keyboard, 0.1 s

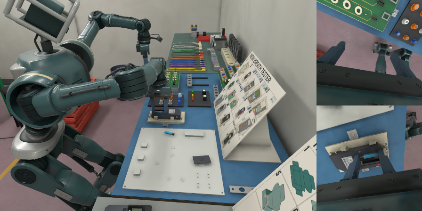R -18 521 895, 0 100 0, -99 0 13, 44. L -86 421 1221, 0 100 0, 6 0 -100, 110. Base. Camera 567, -2 49 87, 100 5 0

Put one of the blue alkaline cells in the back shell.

R> z15
